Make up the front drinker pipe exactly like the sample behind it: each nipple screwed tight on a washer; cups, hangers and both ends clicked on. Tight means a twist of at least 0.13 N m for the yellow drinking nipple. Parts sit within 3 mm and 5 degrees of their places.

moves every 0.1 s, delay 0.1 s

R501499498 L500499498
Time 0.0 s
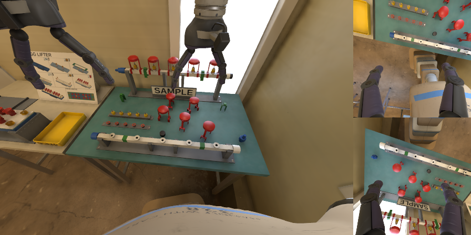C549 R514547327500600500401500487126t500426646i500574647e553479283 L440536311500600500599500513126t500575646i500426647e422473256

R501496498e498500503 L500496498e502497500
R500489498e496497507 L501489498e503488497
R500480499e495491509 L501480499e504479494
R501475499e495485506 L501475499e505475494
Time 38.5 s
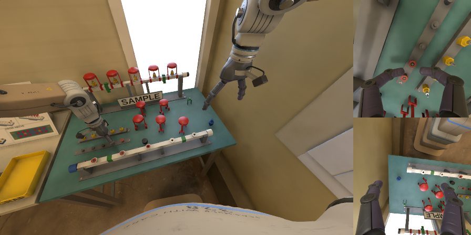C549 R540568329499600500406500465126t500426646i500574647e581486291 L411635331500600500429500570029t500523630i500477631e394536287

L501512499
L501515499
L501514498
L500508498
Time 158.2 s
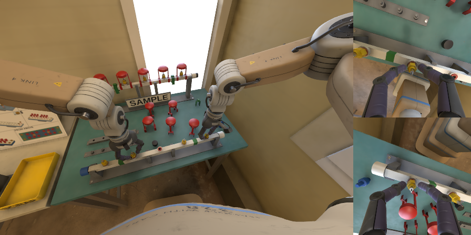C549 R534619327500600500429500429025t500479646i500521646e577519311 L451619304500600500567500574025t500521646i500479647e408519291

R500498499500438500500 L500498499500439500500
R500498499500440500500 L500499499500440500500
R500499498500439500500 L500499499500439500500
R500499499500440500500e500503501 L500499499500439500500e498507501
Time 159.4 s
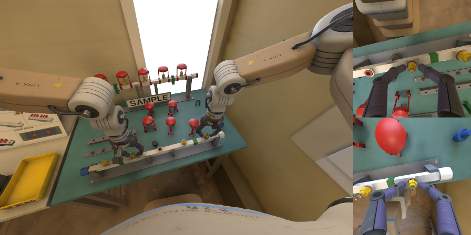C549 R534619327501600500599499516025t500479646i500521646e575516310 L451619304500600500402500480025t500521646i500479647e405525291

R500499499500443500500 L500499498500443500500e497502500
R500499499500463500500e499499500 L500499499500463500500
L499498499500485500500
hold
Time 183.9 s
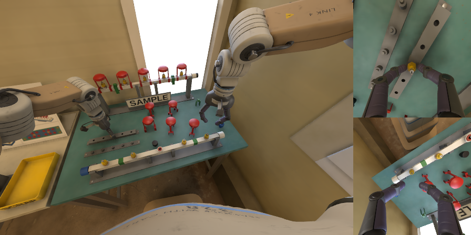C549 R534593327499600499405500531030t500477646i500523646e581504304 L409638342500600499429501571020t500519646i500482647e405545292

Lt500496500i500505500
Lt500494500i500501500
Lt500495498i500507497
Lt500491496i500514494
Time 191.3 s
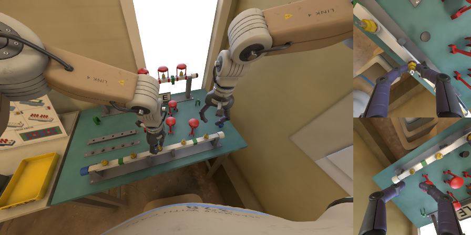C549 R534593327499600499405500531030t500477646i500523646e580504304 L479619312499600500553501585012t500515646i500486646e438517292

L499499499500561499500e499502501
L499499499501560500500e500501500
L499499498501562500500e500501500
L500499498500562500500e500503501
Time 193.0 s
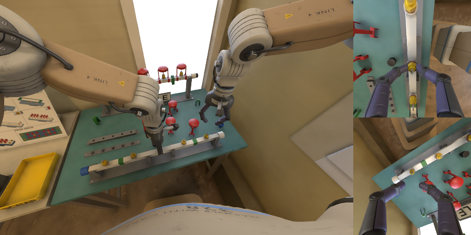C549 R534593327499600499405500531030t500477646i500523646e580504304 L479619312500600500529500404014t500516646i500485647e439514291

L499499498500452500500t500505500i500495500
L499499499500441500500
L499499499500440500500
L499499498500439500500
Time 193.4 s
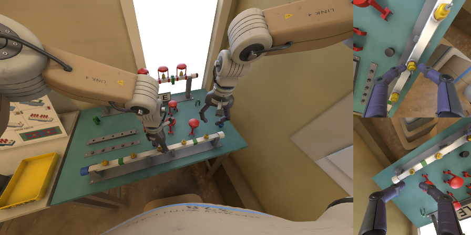C549 R534593327499600499405500531030t500477646i500523646e580504304 L479619312500600500583500445025t500522646i500480647e436519293

L499498499500440500500
L500498499500439500500
L499499499500440501500
L499500498500440501500
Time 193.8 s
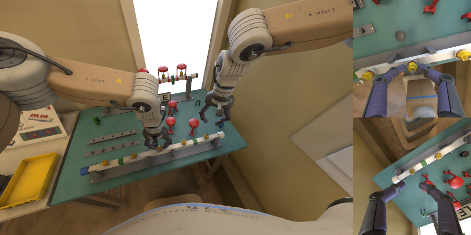C549 R534593327499600499405500531030t500477646i500523646e580504304 L479619312500600500598500518026t500522646i500479647e434524294

L499499498500439500500e499506501
L499499499500439500500
L500498499500440500500e501500500
L500499498500438500500e504497499
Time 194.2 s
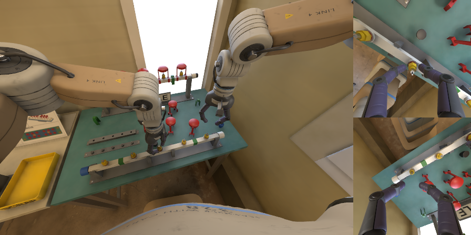C549 R534593327499600499405500531030t500477646i500523646e580504304 L479619312500600500540500592026t500522646i500479647e433527295

L499499498500440500500
L499499498500439500500e501501500
L499498499500440500500e501500500
L499498499500440500500e501500500
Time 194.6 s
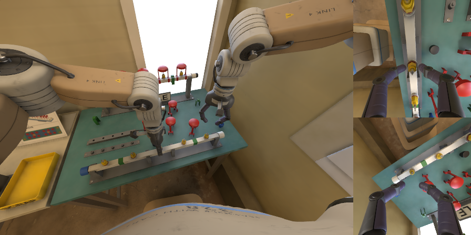C549 R534593327499600499405500531030t500477646i500523646e580504304 L479619312500600500465500594026t500522646i500479647e433527295

L499499499500438500500e501501500
L499499499500438500500e501501500
L499499498500440500500e500500500
L499499498500439500500e501501500
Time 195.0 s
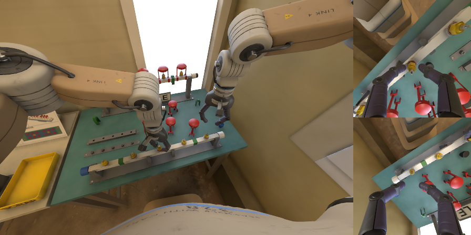C549 R534593327499600499405500531030t500477646i500523646e580504304 L479619312500600500406500534026t500522646i500479647e433527295

L499499498500439500500e501501500
L500499499500440500500e501500500
L499499499500444500500e501501500
L499498499500463500500
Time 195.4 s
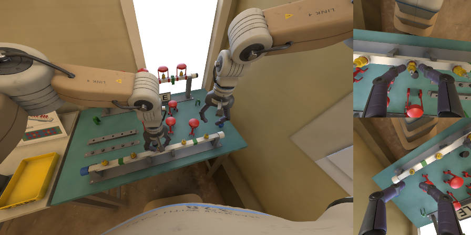C549 R534593327499600499405500531030t500477646i500523646e580504304 L479619312500600500419500441026t500522646i500479647e433527294

hold
hold
L499499498501500500500
hold
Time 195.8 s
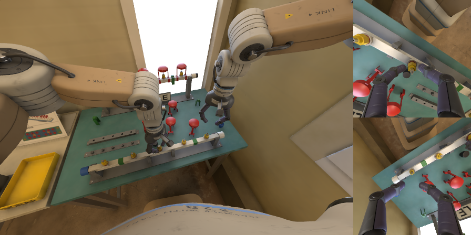C549 R534593327499600499405500531030t500477646i500523646e580504304 L479619312500600500434500425026t500522646i500479647e433527295

hold
Lt500495500i500505500
L499499499500501500500
L499499499500504500500t500495500i500505500
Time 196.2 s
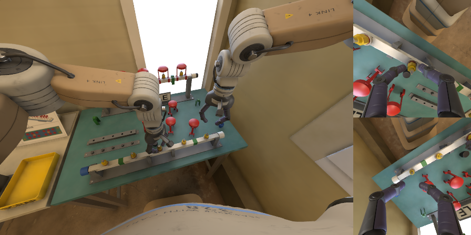C549 R534593327499600499405500531030t500477646i500523646e580504304 L479619312500600500434500425024t500521646i500480647e433527295

L500499499500511500500t500495500i500505500
L500499498500529500500t500495500i500505500
L499499498500548500500t500496498i500505498
L499499499500558500500t500489495i500517493e505486497
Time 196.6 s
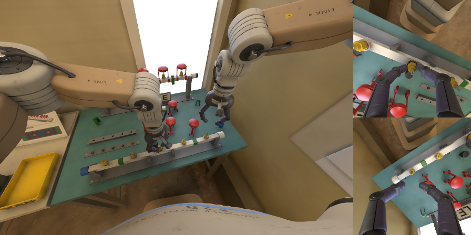C549 R534593327499600499405500531030t500477646i500523646e580504304 L479619312500600500420500439015t500516647i500484647e433526294

L499499499500561500500t500482490i500528485
L499498499500561500500t500479489i500531483
L499498499500562500500t500479490
L499498499500561500500e507487496
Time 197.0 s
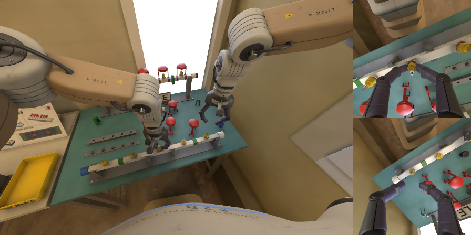C549 R534593327499600499405500531030t500477646i500523646e580504304 L479619312500600500405500530012t500514645i500486646e436520293

L499498498500560500500e506491497
L499498498500561500500e503497499
L499498499500561500500e501500500
L499498499500561500500e500501500
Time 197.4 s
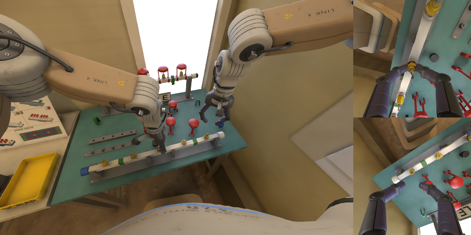C549 R534593327499600499405500531030t500477646i500523646e580504304 L479619312500600500462500592012t500514645i500486646e437517292

L499498499500561500500e500501500
L499498498500560500500e500500500
L499498499500561500500e500500500
L499498499500560500500e499503501
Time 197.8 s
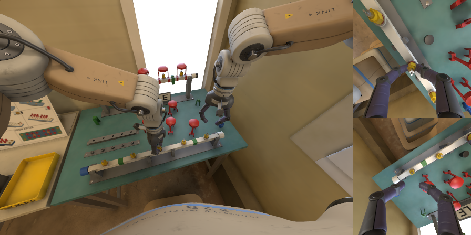C549 R534593327499600499405500531030t500477646i500523646e580504304 L479619312500600500545501589012t500514645i500486646e438517292

L499498499501561500500
L499498498501560499500e500499500
L499498498500562500500e500500500
L499498499500561500500e500501500
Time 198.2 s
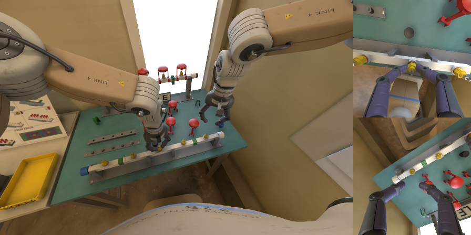C549 R534593327499600499405500531030t500477646i500523646e580504304 L479619312500600500598500522012t500514645i500486646e437517292

L499498499500560500500e500501500
L499498499500561500500e498502501
L499498499500560500500
L499498499500561500500
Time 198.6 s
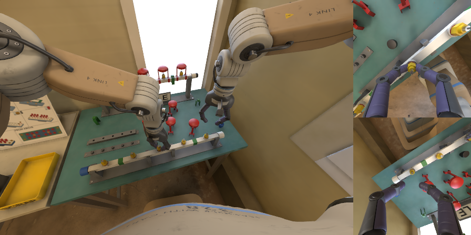C549 R534593327499600499405500531030t500477646i500523646e580504304 L479619312500600500580500440012t500514645i500486646e438517292

L499498498500558500500
L499498498500537499500
L499498499500515499500
hold
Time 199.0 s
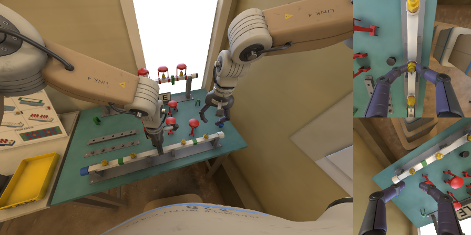C549 R534593327499600499405500531030t500477646i500523646e580504304 L479619312500600500528500404012t500514645i500486646e439514290

hold
L500498498500499500500t500485493i500524488
L500498498500498500500t500495498i500509497
L499498499500497500500t500501500i500499500
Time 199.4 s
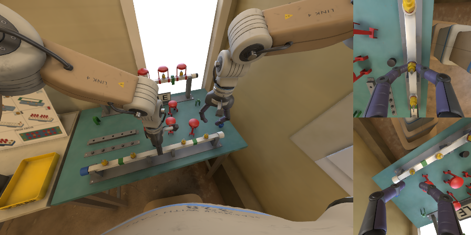C549 R534593327499600499405500531030t500477646i500523646e580504304 L479619312500600500527500404012t500514645i500485646e440514290

L499498499500491500500t500503500i500497500
L499498499500472500500t500504500i500495500
L499498499500452500500
L499499498500441500500
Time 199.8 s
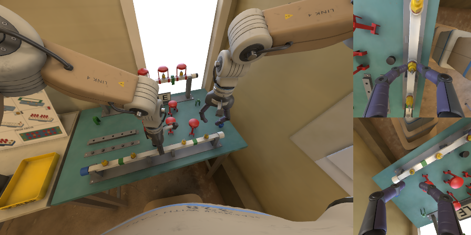C549 R534593327499600499405500531030t500477646i500523646e580504305 L479619312500600500552500415020t500518646i500482647e438516291

L499499498500440500500t500502500i500498500
L499499499500438500500
L499499499500439500500
L499499498500440501500t500501500
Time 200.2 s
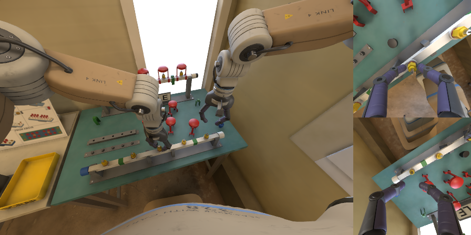C549 R534593327499600499405500531030t500477646i500523646e580504304 L479619312500600500597500475024t500521646i500480647e435520293

L499499498500439501500
L500499498500439500500
L499499499500439500500
L499499499500439500500e499505501
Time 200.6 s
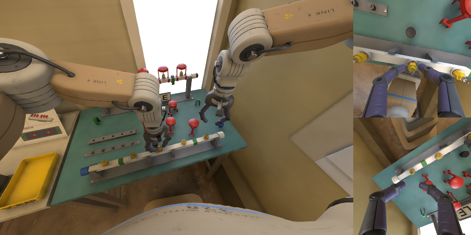C549 R534593327499600499405500531030t500477646i500523646e580504304 L479619312500600500575500566025t500521646i500479647e433527295

L499499498500440500500e501500500
L499498498500440501500e501500500
L500499498500438500500e501500500
L500499499500439500500e501499500
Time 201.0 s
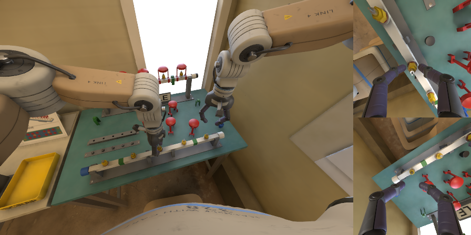C549 R534593327499600499405500531030t500477646i500523646e580504305 L479619312500600500509500600025t500521646i500479647e433528295

L499498499500438500500e500500500
L499499498500439500500e500501500
L499499499500439500500e500501500
L499499499500440500500e500499500
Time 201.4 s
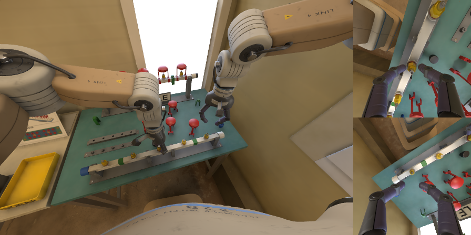C549 R534593327499600499405500531030t500477646i500523646e580504304 L479619312500600500429500570025t500521646i500479647e433527295

L499499498500439500500e501501500
L499498498500440500500e501501500
L499499499500438500500e501501500
L499499499500439500500e501501500
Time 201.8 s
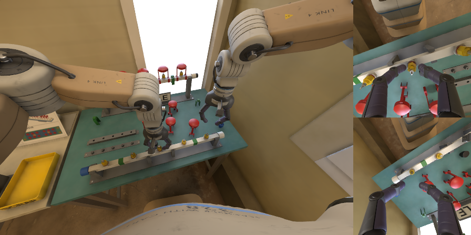C549 R534593327499600499405500531030t500477646i500523646e580504304 L479619312500600500402500480025t500521646i500479647e433527295

L499499499500444500500e501501500
L499498498500463500500
hold
Le500499500
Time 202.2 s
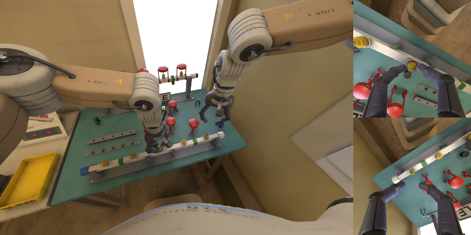C549 R534593327499600499405500531030t500477646i500523646e580504304 L479619312500600500433500426025t500521646i500479647e433527295

L500499499
L500499499
Lt500496500i500505500
hold
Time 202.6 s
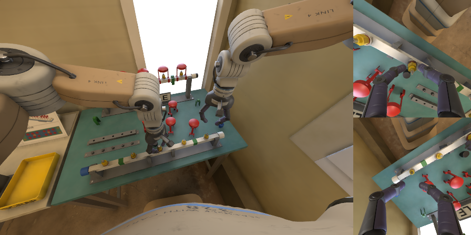C549 R534593327499600499405500531030t500477646i500523646e580504305 L479619312500600500434500425025t500521646i500479647e433527295

Lt500496500i500505500
L499499499500504500500t500496500i500505500
L499499499500511500500t500496500i500505500
L499499498501529500500t500499500i500501499
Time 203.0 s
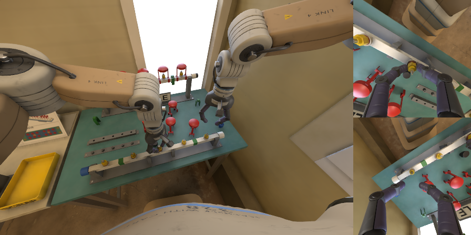C549 R534593327499600499405500531030t500477646i500523646e580504304 L479619312500600499431499428015t500517646i500484647e433527294

L499499498501548499500t500492497i500512495e504487497
L499499499500559500500t500485493i500524488
L499498499500560500500t500479490i500531483
L499498499500561500500
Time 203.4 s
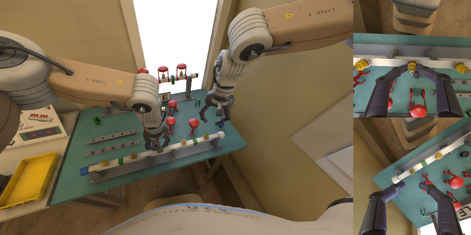C549 R534593327499600499405500531030t500477646i500523646e580504304 L479619312500600500401500488012t500515645i500486646e435521293

L499498498500560500500i500530484
L499498498500561500500
L499498499500561500500
L499498499500561500500t500480490e502499500
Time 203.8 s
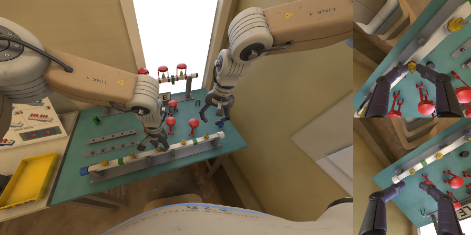C549 R534593327499600499405500531030t500477646i500523646e580504304 L479619312500600500419500559012t500515645i500486646e437518292

L499498499500561500500e499502501
L499498499500560500500e499502501
L499498499500561500500e500501500
L500498498500560500500e499503501
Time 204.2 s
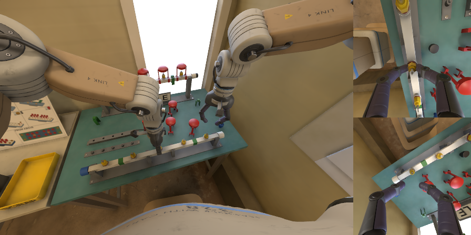C549 R534593327499600499405500531030t500477646i500523646e580504304 L479619312500600500504500600012t500515645i500486646e438518292

L499498498500561500500
L499498499500560500500e500500500
L499498499500560499500e498503501
L499498499500561499500e498502501
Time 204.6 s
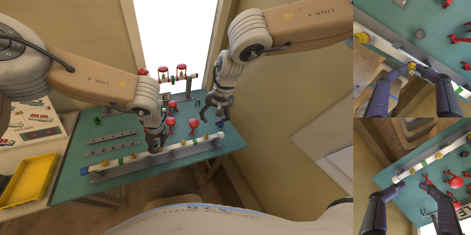C549 R534593327499600499405500531030t500477646i500523646e580504304 L479620312499600500572501570012t500515645i500486646e438517292

L499498498501562500500e501500500
L499498498501561500500e500500500
L500498498500561500500
L499498499500561500500e500500500
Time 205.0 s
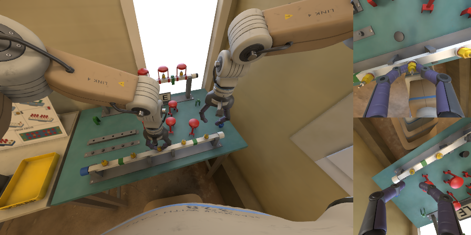C549 R534593327499600499405500531030t500477646i500523646e580504304 L479619312500600500598500479012t500515645i500486646e438517292

L499498499500560500500e498503501
L499498499500560500500
L499498499500557500500
L499498499500536500500
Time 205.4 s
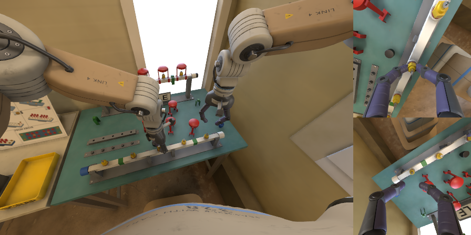C549 R534593327499600499405500531030t500477646i500523646e580504304 L479619311500600500557500418012t500515645i500486646e438517291

L499498498500515500500
hold
hold
Lt500485493i500523489
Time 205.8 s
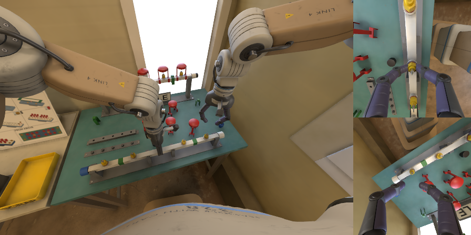C549 R534593327499600499405500531030t500477646i500523646e580504304 L479619312500600500527500404012t500515645i500486646e439515291

L499498499500499499500t500495498i500508497
L500498499500497499500t500501500i500499500
L500498499500491500500t500503500i500497500
L499498499500472500500t500504500i500496500
L499498498500452500500
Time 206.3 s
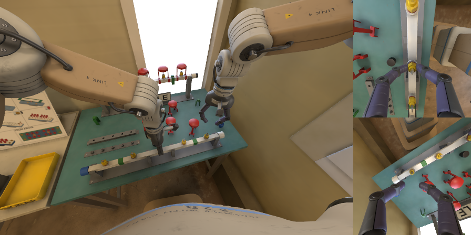C549 R534593327499600499405500531030t500477646i500523646e580504304 L479619312500600500533500406016t500517646i500484647e439515291

L499499498500441500500i500497500
L499499499500440500500t500501500i500497500
L499499499500440500500t500501500
L499499499500440500500t500501500
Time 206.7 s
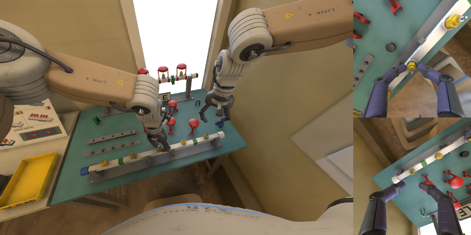C549 R534593327499600499405500531030t500477646i500523646e580504304 L479619312500600500593500464023t500520646i500480646e435521293

L499499498500440500500
L499499498500440500500t500501500
L499499499500438500500
L499499499500439500500e500507501
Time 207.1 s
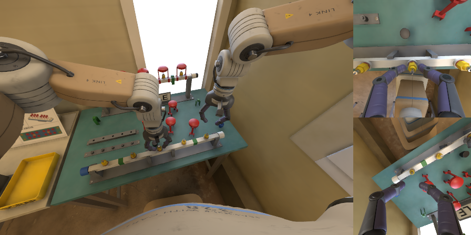C549 R534593327499600499405500531030t500477646i500523646e580504304 L479619312500600500592500538025t500521646i500479646e433526294

L499499498500439501500e502500500
L500498498500439501500e502499500
L500499498500439500500e501500500
L500499499500439500500e501500500
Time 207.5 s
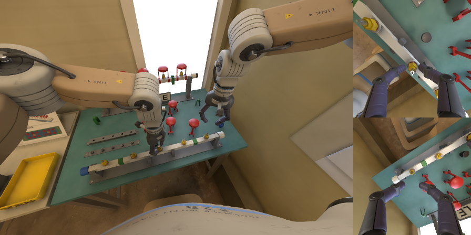C549 R534593327499600499405500531030t500477646i500523646e580504304 L479619312500600500520500598026t500521646i500479646e433527295

L499499499500439500500e501500500
L499499499500440500500e500499500
L499499498500439500500
L499499498500440500500e500501500
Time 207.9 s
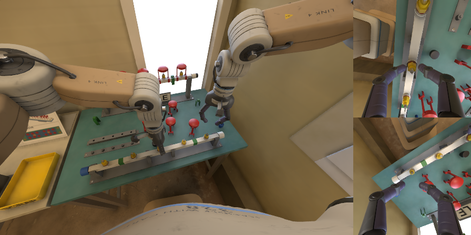C549 R534593327499600499405500531030t500477646i500523646e580504304 L479619312500600500437500578026t500521646i500479646e433528295

L499498499500440500500e500500500
L499498499500438500500e500499500
L499499498500438500500e500501500
L499499498500440500500e500501500
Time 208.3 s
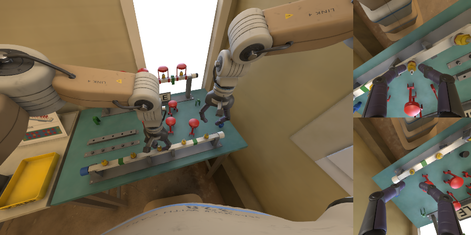C549 R534593327499600499405500531030t500477646i500523646e580504304 L479619312500600500401500512026t500521646i500479646e433527295

L499499499500440500500e500500500
L499499499500443500500
L499499499500464500500e501501500
L499499498
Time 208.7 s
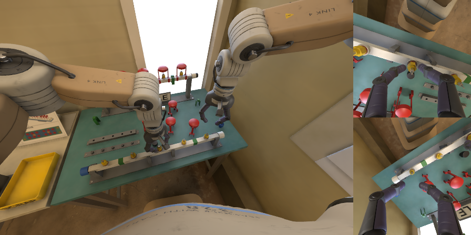C549 R534593327499600499405500531030t500477646i500523646e580504304 L479619312500600500425500434026t500521646i500479646e433528295

L499498498501498500500
hold
hold
Lt500496500i500505500
